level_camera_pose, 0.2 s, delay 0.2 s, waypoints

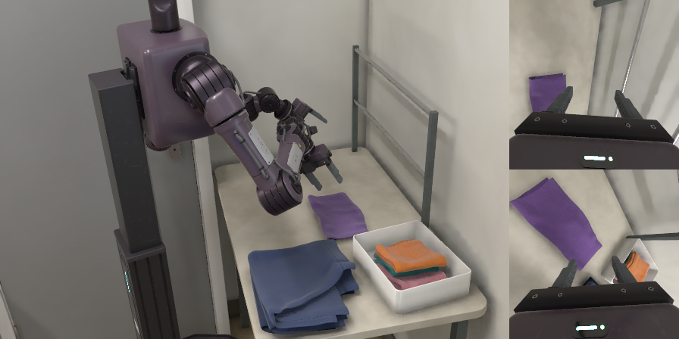R 165 906 1576, 52 85 -4, 78 -50 -38, 66. L 146 834 1802, 73 65 19, 63 -76 17, 80. Base. Camera 1081, -3 47 88, 100 7 0
R541727644552585496578450462066 L536709700573565519563424517080 B500500500

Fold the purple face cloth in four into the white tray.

R545734650535593491566469431066 L541704708574564519562424516080 B501501500
